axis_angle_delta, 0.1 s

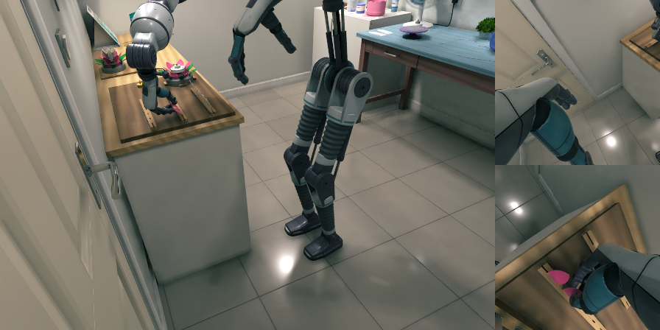R 584 -187 871, -66 -45 -60, 68 -1 -73, 7, tips 21 44 154, 34 71 155, 9 72 155. L 419 350 1148, -30 0 -96, -96 0 30, 119, tips 22 14 152, 30 -130 154, 6 -130 154. Base. Camera 780 1089 1398, -30 -77 -56, -91 41 -7

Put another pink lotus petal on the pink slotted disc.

right position: 0.0 0.0 0.0; gripper: 0.0; thumb: 0.0 0.5 0.0; index: -0.1 -0.6 0.0; middle: 0.0 -0.5 0.0
base: 0.0 0.0 0.0
